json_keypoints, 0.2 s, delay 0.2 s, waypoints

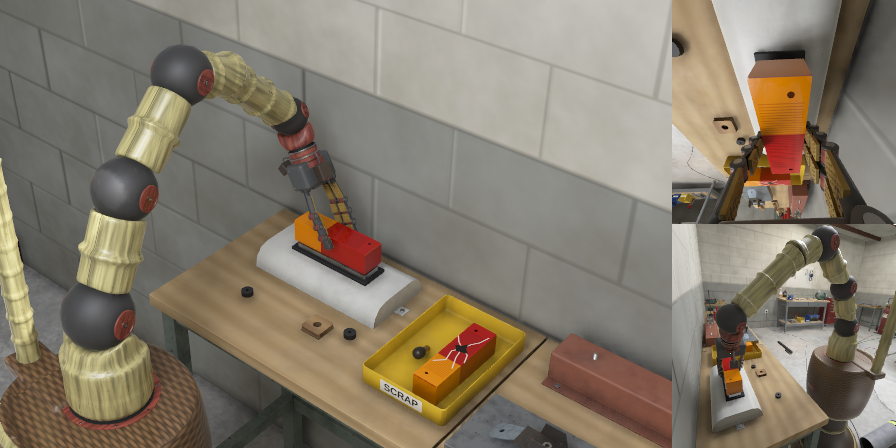R 648 47 120, 5 -48 -87, 99 11 -1, 55. Camera -635 -1319 1460, 56 60 -57, 73 -68 0
{"arm": {"points": [641.9, 104.5, 225.1, 610.2, 42.4, 120.4, 684.8, 50.7, 119.8]}}

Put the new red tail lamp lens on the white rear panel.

{"arm": {"points": [641.2, 104.5, 210.9, 612.3, 42.3, 106.3, 682.4, 50.3, 105.9]}}
